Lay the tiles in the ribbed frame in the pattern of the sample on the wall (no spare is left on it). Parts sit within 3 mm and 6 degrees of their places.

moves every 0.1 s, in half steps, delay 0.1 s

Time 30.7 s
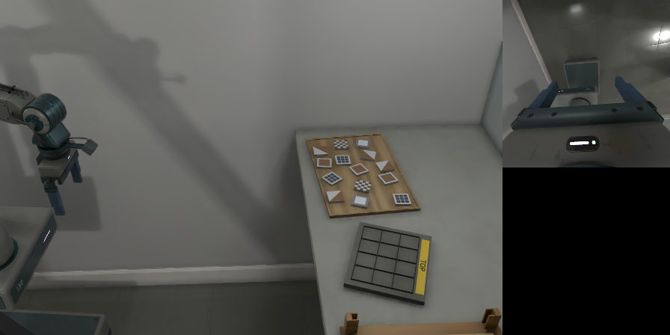C537 R389706502501600500493500400110e304647526

hold
B502500500
B507500501
B515500503
B523500505
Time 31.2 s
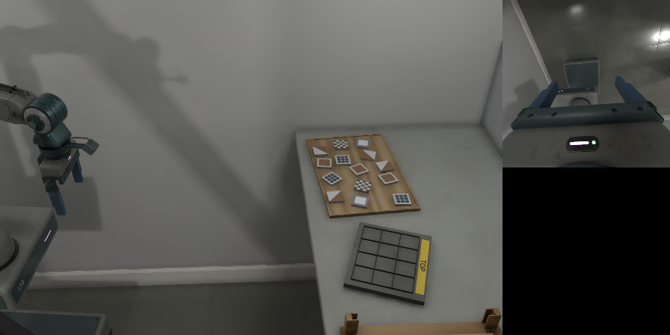C537 R390706501501600500493500400110e305647526

B530500507
B537500508
B544500509
B550501510
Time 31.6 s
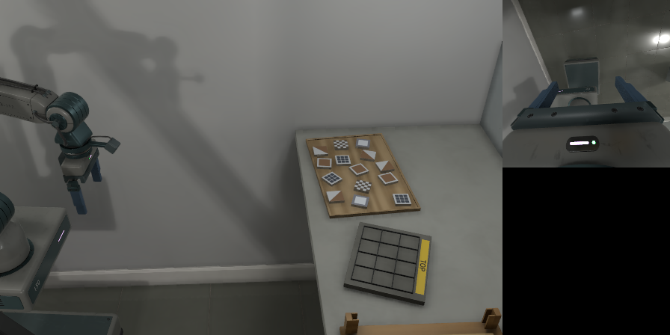C537 R403706502501600500495500400110e316647526

B555501512
B561501512
B566501511
B569501512
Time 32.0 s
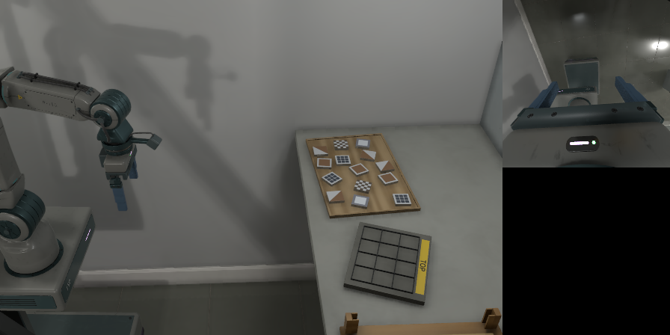C537 R427706505501600500498500400110e338647525

B572501514
B575501514
B577501515
B577501515
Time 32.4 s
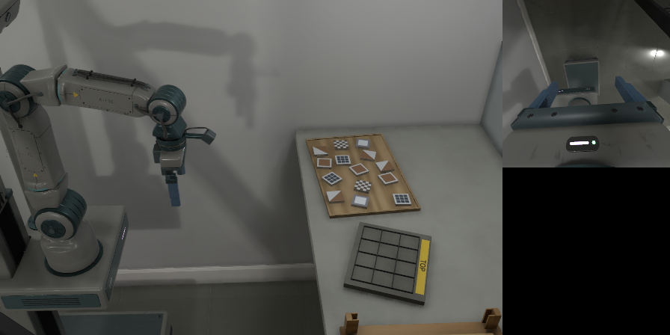C537 R458706508501600500502500400110e367647525

B577501515
B577501514
B576501514
B574501514
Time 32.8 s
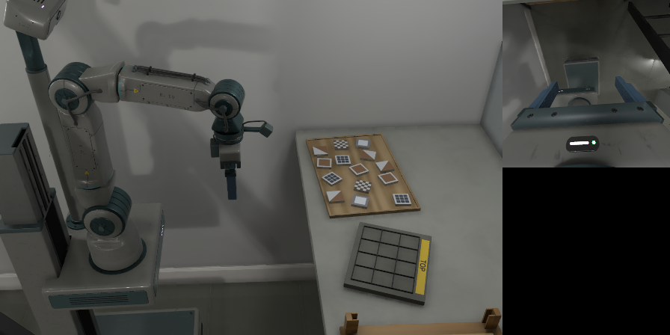C537 R490706514501600500506500400110e398647527

B570501514
B567501513
B562501512
B558501511
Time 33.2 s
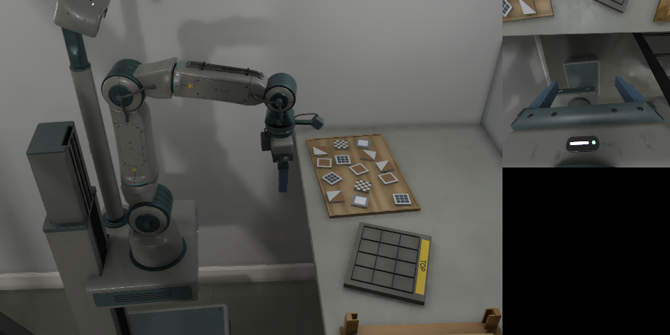C537 R518706520501600500510500400110e427647529

B552501509
B546500508
B539500506
B532500506
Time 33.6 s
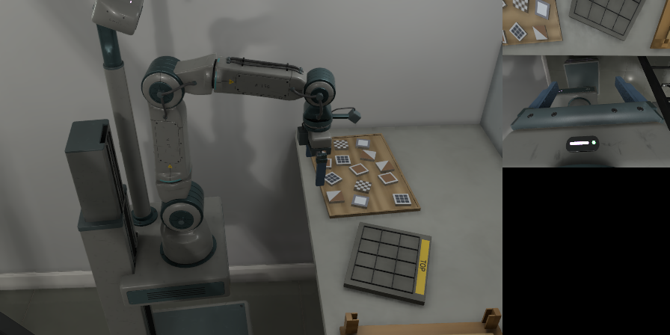C537 R539706525501600500512500401110e449647532

B525500506
B518500504
B510500502
hold
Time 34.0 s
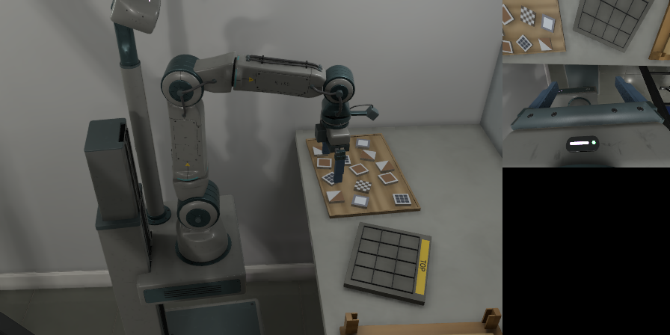C537 R549706527501600500514500401110e460647534

hold
hold
hold
R504504505500502500460
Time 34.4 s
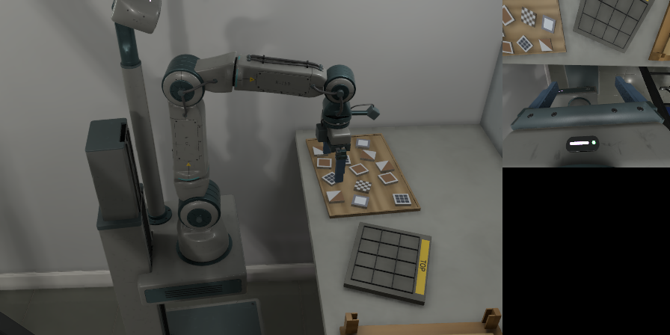C537 R549706528501600500514500401110e461647534

R509510515500504500460
R522530537500510500460
R533552556500514500486
R543572571500518500500
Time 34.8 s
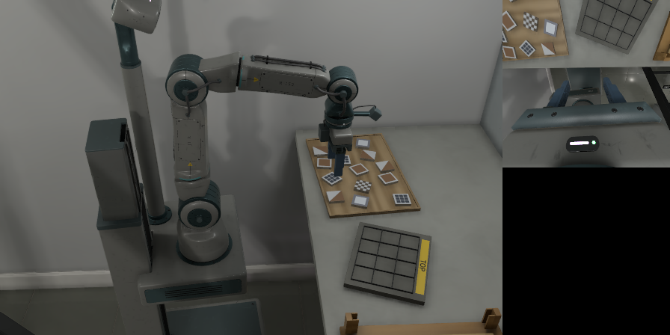C537 R552710532501600500509500400060e463647534

R549580577500520500500
R551586581500522500500
R551590581500522500500
R551594581501522498500
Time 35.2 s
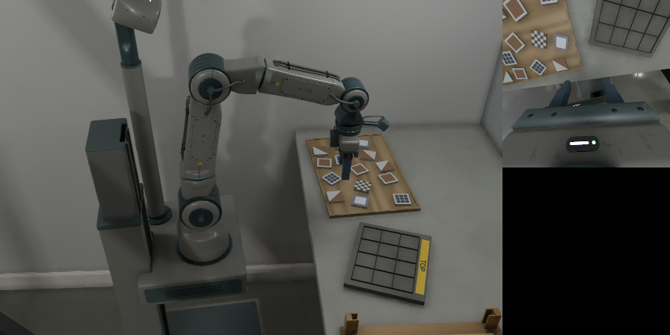C537 R563729550500600499493499400060e478649538

R550596583501522498500
R550598583501522498500
R551596581501522498500
R549586580501520498500
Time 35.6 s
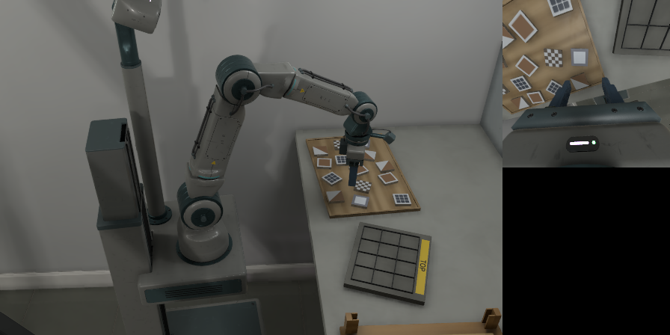C537 R571747565500600500479500402060e491653543

R547570576501520498500
R542546566501518498500
R534526552501514498500
R522510533501508498500
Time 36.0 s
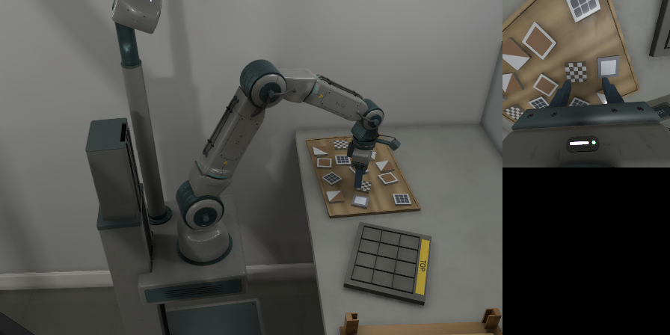C537 R580759580501600500466500406060e505660551

R511502516
R504498505500502500500
hold
R500500500
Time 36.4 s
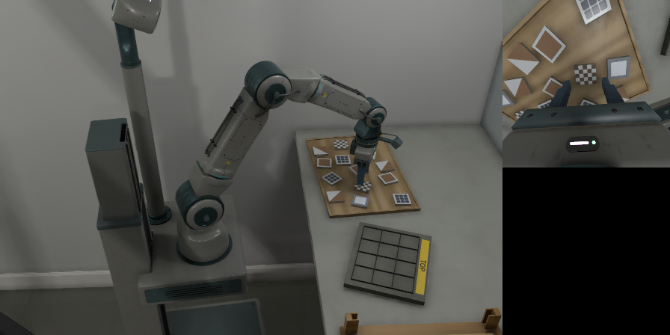C537 R582760583501600500464500407060e508662554

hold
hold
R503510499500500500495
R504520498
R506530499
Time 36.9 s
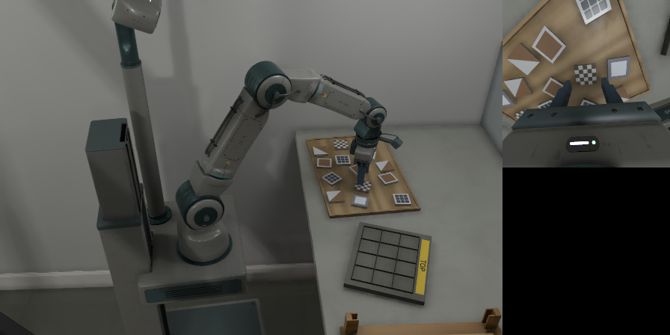C537 R582761583501600500464501407055e509663554

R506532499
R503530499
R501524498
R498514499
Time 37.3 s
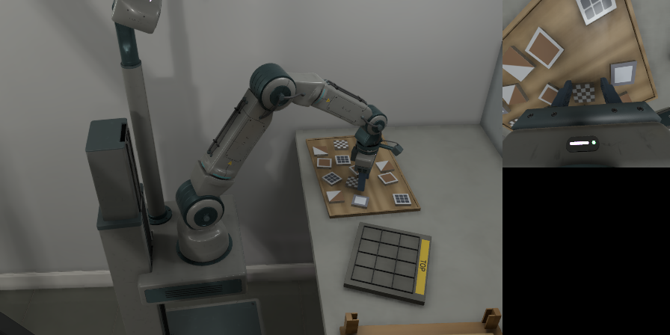C537 R583767583501600500464500407055e512665555

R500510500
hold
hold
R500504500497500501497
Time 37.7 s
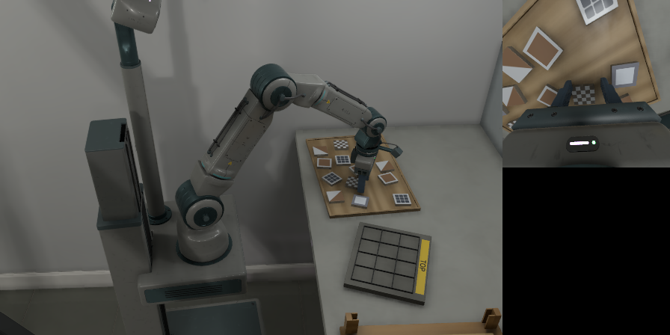C537 R583768583501600501464501407055e512665555

R498496499
R496488502
R492482505500500500500
R485484512
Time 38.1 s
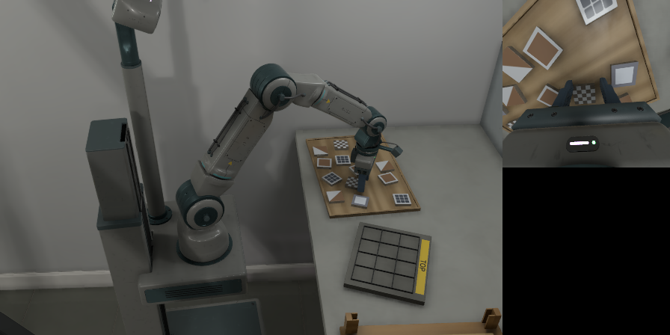C537 R583767583501600500464500407052e511665555

R478490517
R476498520
R478502517
R486502510
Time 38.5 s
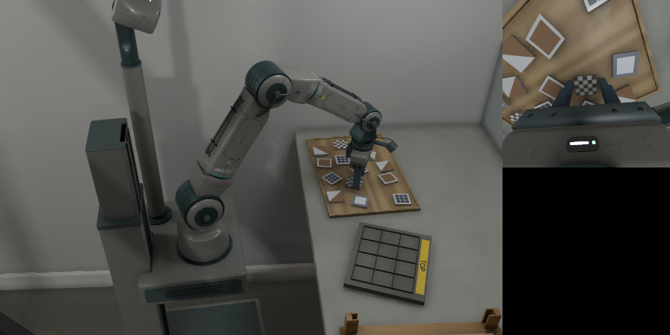C537 R579765586501600500464501407052e508663555

R491500506
hold
hold
hold
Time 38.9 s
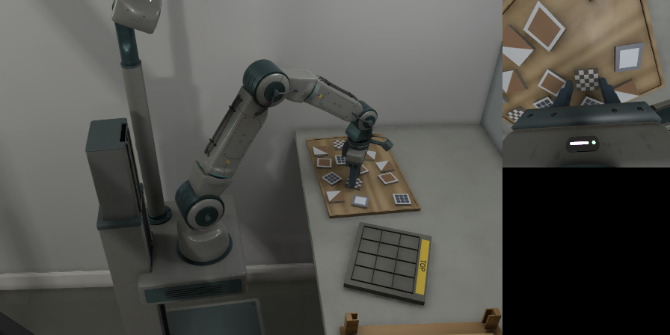C537 R577765588501600500464501407052e507662556

R500506500
R500514500
R500518500
R501516498500498500500
